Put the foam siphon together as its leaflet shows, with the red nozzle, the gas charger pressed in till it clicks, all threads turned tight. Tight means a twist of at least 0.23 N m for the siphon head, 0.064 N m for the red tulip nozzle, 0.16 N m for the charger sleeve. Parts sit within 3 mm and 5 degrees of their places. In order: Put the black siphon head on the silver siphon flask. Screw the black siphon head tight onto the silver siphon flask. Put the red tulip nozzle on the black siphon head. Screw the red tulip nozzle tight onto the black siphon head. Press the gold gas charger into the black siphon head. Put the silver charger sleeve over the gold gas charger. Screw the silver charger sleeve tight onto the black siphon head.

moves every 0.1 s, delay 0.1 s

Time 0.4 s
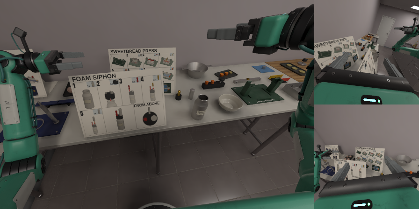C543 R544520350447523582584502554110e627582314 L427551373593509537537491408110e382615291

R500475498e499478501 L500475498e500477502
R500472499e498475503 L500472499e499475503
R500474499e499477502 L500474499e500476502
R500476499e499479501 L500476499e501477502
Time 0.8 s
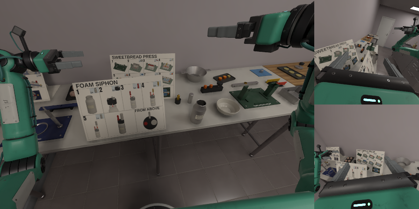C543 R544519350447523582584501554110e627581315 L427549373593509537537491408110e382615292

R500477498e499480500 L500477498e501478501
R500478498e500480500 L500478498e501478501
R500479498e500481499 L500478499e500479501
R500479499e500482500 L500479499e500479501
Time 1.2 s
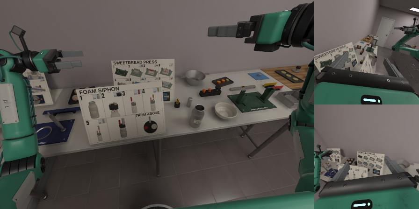C543 R544519350447523582584501554110e626581315 L427549373593509537537491408110e382615292

R500479499e499482500 L500479499e501479501
R500479499e499481500 L500479498e501479500
R500479498e500481499 L500478498e501479501
R500478498e500481500 L500478499e501479501
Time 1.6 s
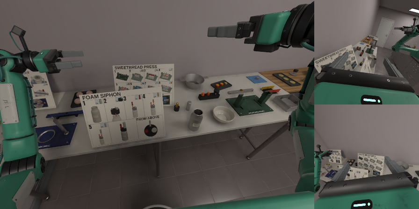C543 R544519350447523582584501554110e626581315 L427549373593509537537491408110e382615292

R500480498e500483499 L501481499e501480500
R500485499e501487497 L501485499e502483498
R500492499 L500492498e502490499
hold
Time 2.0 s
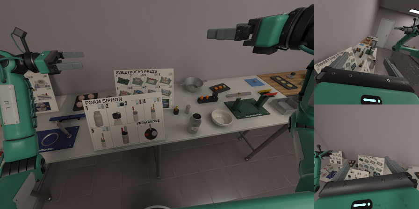C543 R544521350447523582584501554110e627582314 L427551373593509537537491408110e382615291

L500499499
R500498499
hold
L500499498
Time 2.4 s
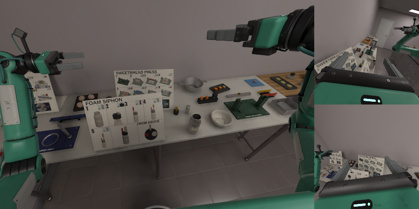C543 R544521350447523582584501554110e627581314 L427551373593509537537491408110e382615291

B503503496
B510511486
B520521472
B530530459
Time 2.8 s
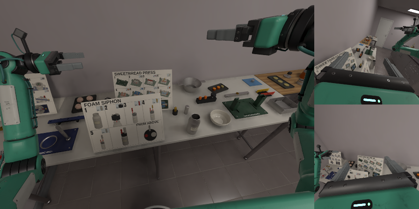C543 R544520350447522582584502554110e626582316 L426550374593509537538492408110e381615290

B538537450
B543541444
B544542442
B542541442
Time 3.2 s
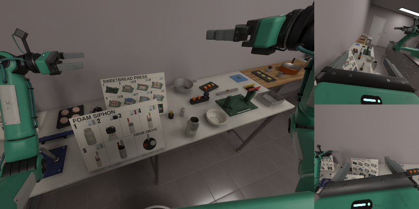C543 R544521350447523582584501554110e628582315 L427551374593509537537491408110e384615287

B537537449
B530530458
B521521471
B511511485
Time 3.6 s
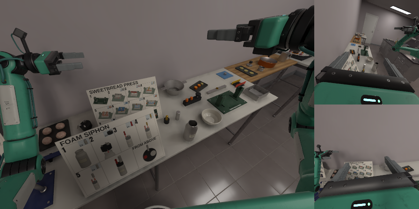C543 R544521349447523582584501554110e628581314 L427551373593509537537491408110e384615288

hold
hold
hold
hold
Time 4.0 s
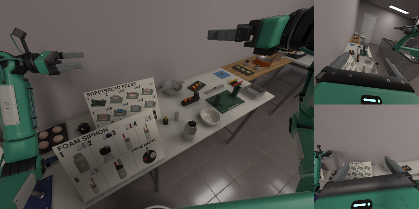C543 R544520349447523582584501554110e627581314 L427551373593509537537491408110e382615291

hold
hold
hold
hold
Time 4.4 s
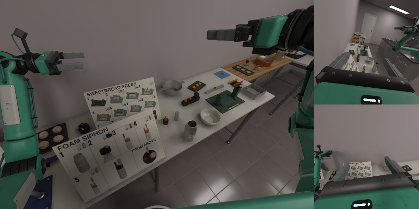C543 R544521350447523582584501554110e627581314 L427551373593509537537491408110e383615291

hold
hold
R503513503500497500500 L491511500501500506500
R506527507500494500500 L483523501502501512496
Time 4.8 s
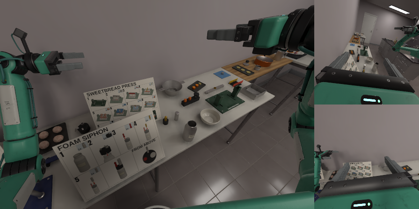C543 R544521350447523582584501554110e627581314 L426551373593509537537492408110e382615291

R510540510500492500500 L479530501503502516500
R512546511500490500500 L478532501503502518493
R511552507500489500500e501557451 L477535502502502519500
R509553502500489500500e495555451 L476535502502503519500
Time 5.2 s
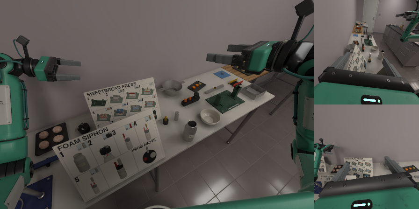C543 R548539354437523574576501565110e631600299 L417565374589530535536504407103e376612288

R508555499500488501500 L476536502502504519500
R508555498500488500500 L476536501502504518495e490492495
R509555499500489500500 L477536500502505518500e491493496
R509554501501489500500 L477536501502505519500e491492496
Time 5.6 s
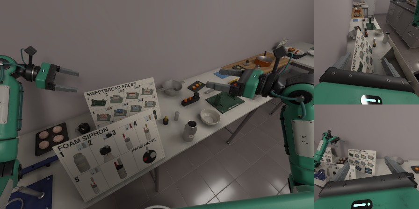C543 R552562354425523562564502577110e628621277 L407581375580551531527516405098e370608285

R509554503501488500500 L478536501502506519500
R510553504500488500500 L478536501501506518497
R510553504500489501500e484518479 L478536501500506518500
R511553504501489501500e483516484 L478536501500507518500
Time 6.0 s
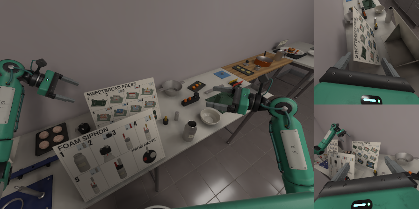C543 R556586356415521548550502587110e622632262 L398597376566570526513523404095e366605282

R511553503501489500500e486512490 L479536500500507517500
R511553504501488500500 L478536500500508517500
R511553504501488501500 L479537500499508517500
R511552504501489501500 L480536500498508517500
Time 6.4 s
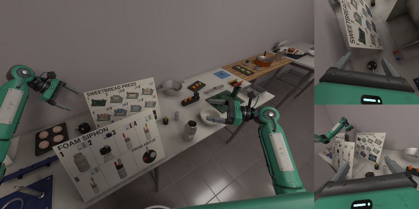C543 R560608358408519533534501594110e616638256 L389612377549585519496524403095e363603281

R511554504501489501500 L480536500498508517500
R511553504501489501500 L480535500498509517500
R511552504501489501500e493501517 L481536499497509517500e504500505
R511551504501489500500e492500521 L482537499497509517500
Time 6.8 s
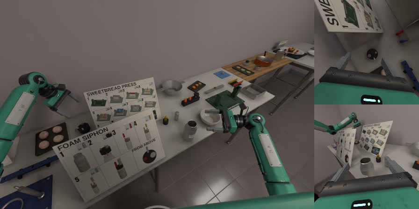C543 R565632359403517518518500598110e613639258 L380628377529595511478518404095e362601281

R509542503500491500500 L485537500496509516500
R507530502500493500500 L486536499496509515500
R504516500 L489532498496508513500
L492525498497507511500
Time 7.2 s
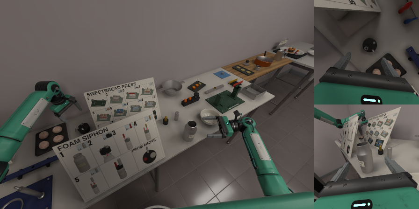C543 R569648360401515506506500600110e610639265 L373644377508600503463506407095e364601283

L496514499498504507500
hold
L500499499
hold
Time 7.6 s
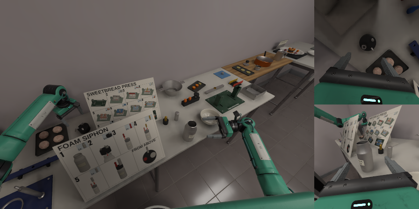C543 R569649360401516506506500600110e611639265 L372650377500600500458500409095e365602284

hold
hold
hold
L501498498
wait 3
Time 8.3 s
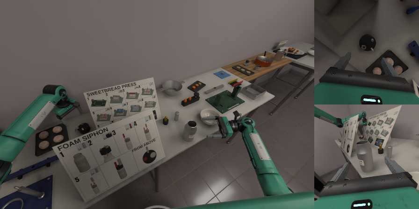C543 R569648360401516506506500600110e611639265 L372650377500600500458500409095e365602284

R490504497 L508508496500501500500
R480510496500500500496 L515517493500502500500
R472514495 L516524492500503500500
R470513496500500500495 L513526494e508514497
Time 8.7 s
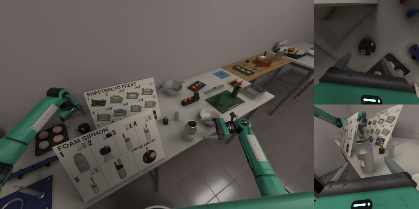C543 R563651360401516506506500600106e609640264 L376654375500600500456500410095e365604283

R470510497 L508527496500501500500e509514499
R472507498 L504526497500501500500
R472505500 L502523499
R473504500501500500497 L501520499500500500462
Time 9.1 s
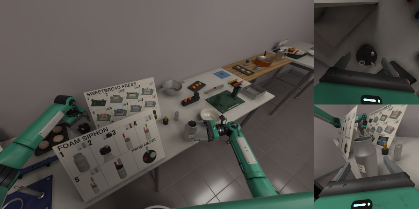C543 R551656359401516506506500600103e603644263 L379666374500600500454500411095e368609281

R475503501e484506504 L500512499
R479503501500500500500
R487501500
R495500499
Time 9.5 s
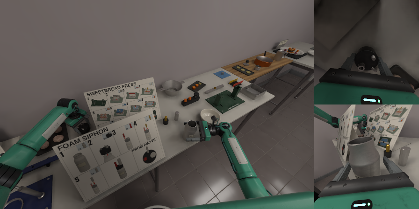C543 R541657360401516506506500600100e597646264 L379670374500600500454500411068e369610282

hold
R501499499500500500460
R501499499500500500460
R500499499500500500472
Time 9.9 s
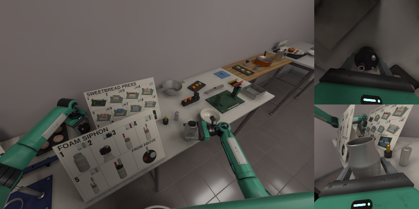C543 R540657359401516506506500600075e597646264 L379670374500600499454500411068e369610282

R500499499
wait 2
L502486496501498500500
L504471493501496500500
L508457489500493500500
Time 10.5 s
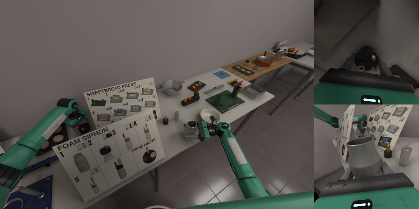C543 R540657359401516506506500600068e597646264 L379669374500600500455500410068e368610281

L514451485500490500500e492493495
L520449483500488500500e495495497
L525451483500488499500e497495501
L529454485499488499500e493485505
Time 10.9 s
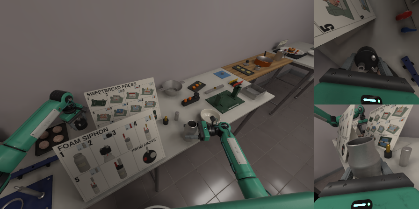C543 R540658359401516506506500600068e597646264 L385650368500600501468501405068e364607278

L533456486499488500500e489474509
L538458486500488500500e489469512
L538464487500489499500e492471513
L525477492500493499500e497482511
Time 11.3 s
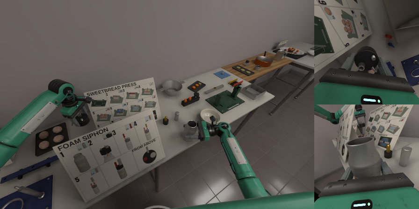C543 R540658359401516506506500600068e597646264 L398632363499600501485500401068e360598280

Le500493506
hold
hold
L501498499500500500500
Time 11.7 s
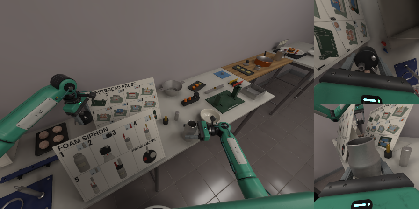C543 R540658359401516506506500600068e597646264 L404626361500600500491500400068e359593282

hold
L502496499500499500500
L509486499500497500500e500488508
L518473499500494500500e498475514
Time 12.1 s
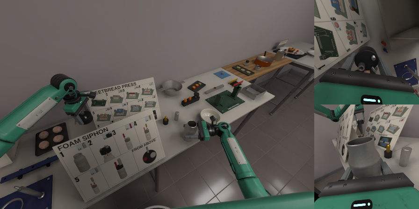C543 R540658359401516506506500600068e597646264 L404626361500600500492500400068e359593282

L526462498500490500500e500467520
L532457498500488500500e503464523
L537456498500488500500e507460526
L541459498500488499500e510457527
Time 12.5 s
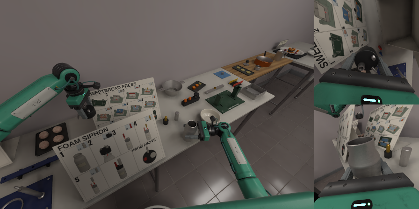C543 R540658359401516506506500600068e597646264 L414612361500600500505500400068e359581289

L545464498500488499500e514458527
L548468498500488499500e520458529
L551473499500488500500e524464529
L552478499500488500500e528470529
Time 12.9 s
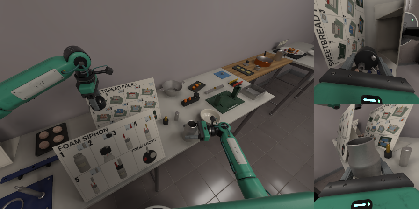C543 R540658359401516506506500600068e597646264 L433597360500600500522500402068e364563301

L554483499500488500500e532473528
L555487498500487499500e534482527
L556492498500488499500
L557496498501488500500
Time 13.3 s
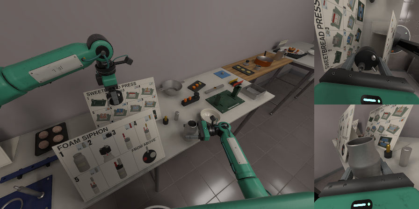C543 R540657359401516506506500600068e597646264 L455590360500600500540500408068e377551312

L557501498501488500500
L556504498500488499500
L555507499500488499500
L554510499501488500500
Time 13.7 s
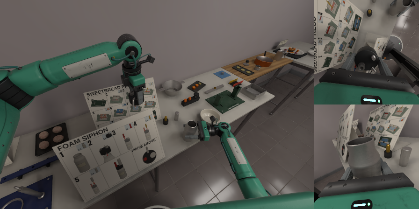C543 R540658359401516506506500600068e596646264 L479590360500600500555500417068e395550323

L554512498501488500500
L554515497500488500500
L552517498500488499500
L551520499501488499500
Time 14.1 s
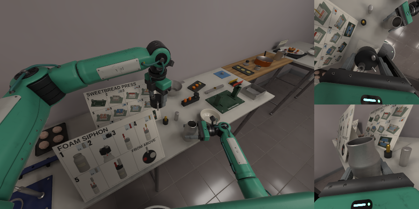C543 R540658359401516506506500600068e596646264 L503596360499600499569500428068e415552330

L550523499501488499500
L549525499501488500500
L548527498501488500500
L545530498501488499500
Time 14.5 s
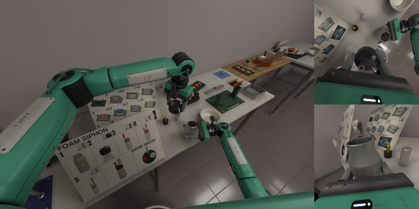C543 R540658359401516506506500600068e596646264 L524606359499600499581500442068e436556332

L541534499500488499500
L536536500500488499500
L526533499501490500500
L515527499501493500500
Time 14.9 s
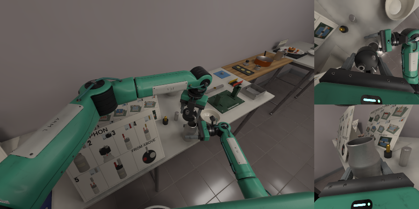C543 R540658359401516506506500600068e596646264 L543620359500600499590500457068e454564330

L506520499
L500515499
L499507499
hold
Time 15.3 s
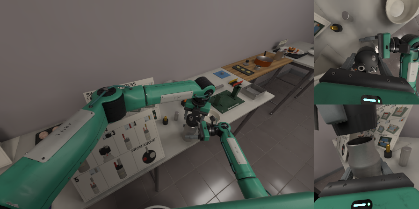C543 R539658359401516506506500600068e596646264 L547630359499600500593500463068e459569328

hold
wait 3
L498498499
L497498499
hold
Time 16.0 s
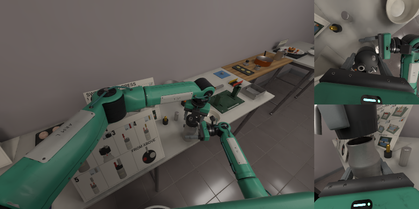C543 R540658359401516506506500600068e596646264 L547631359500600500593500463068e459569328

hold
hold
L501502498
L502506498
L502508498
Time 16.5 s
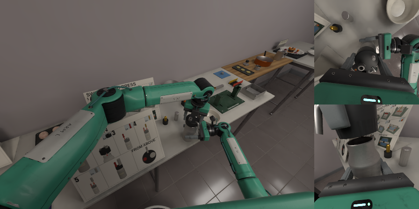C543 R540658359401516506506500600068e596646264 L547631359500600500593500463068e459569328

L500508499
L499507499
L498506499
L499504498
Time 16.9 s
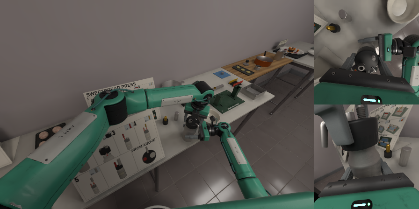C543 R540658359401516506506500600068e596646264 L548635359499600500593500463068e460571327

hold
hold
L498502499500521500500
L498502499500542500500
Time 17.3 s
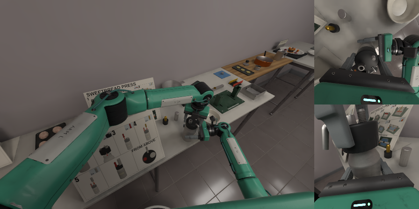C543 R540658359401516506506500600069e596646264 L548636359500600500593500463068e460572328

L498502499500552500500
L498502499500553500500
L498502499500553500500
L498502499500553500500
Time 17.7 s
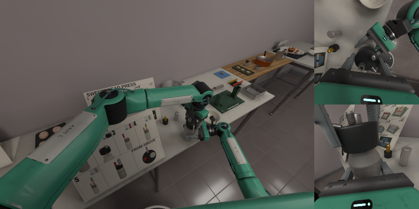C543 R539658360401516506506500600069e596646264 L548636359500600500550500413068e460570328

L498502499500552500500
L498502499500553501500
L498502499500553501500
L498502499500553500500
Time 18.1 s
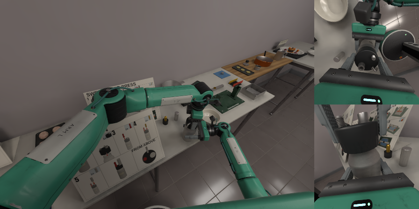C543 R539658360401516506506500600069e596646264 L548636359500600500475500403068e460569328

L498502499500553500500
L498502499500553501500
L498502500500552501500
L498502500500553500500
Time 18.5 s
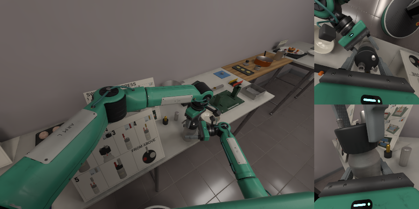C543 R539658360401516506506500600069e596646264 L548636359500600500415500447068e460568328

L498502500501553500500
L499502499501553501500
L499502500500552501500
L499502500500552501500
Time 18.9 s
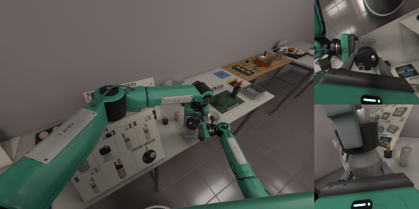C543 R540658360401516506506500600069e596646264 L548636359500600500402500521068e460567328

L499502499500553500500
L499502499501550500500
L499502499501532500500
hold
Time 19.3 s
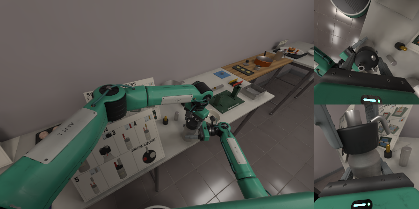C543 R540658360401516506506500600069e596646264 L548636359500600500442501582068e461566328

hold
hold
L499502499501500500517
hold
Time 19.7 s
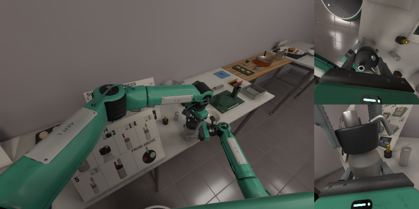C543 R540658360401516506506500600069e596646264 L548636359500600500451501587068e461566328

hold
L499499499500501500500
L498489499500496500500
L499473499500488500500
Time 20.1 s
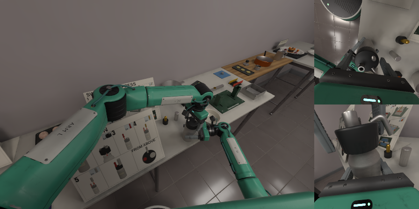C543 R539658359401516506506500600069e596646264 L548637359500600500451500587085e460567328

L499469499500476500500
L499482499500461500500
L499495498500451500500e501504499
L499499499500448500500
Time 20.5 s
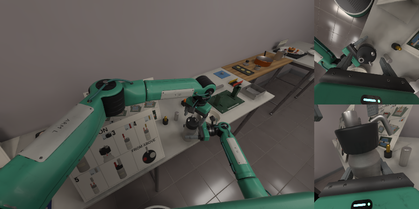C543 R540658359401516506506500600069e596646264 L548628359500600500424500565085e460562329

L499499499500448500500
L499499498500449500500
L499499498501448499500
L499499499501448499500
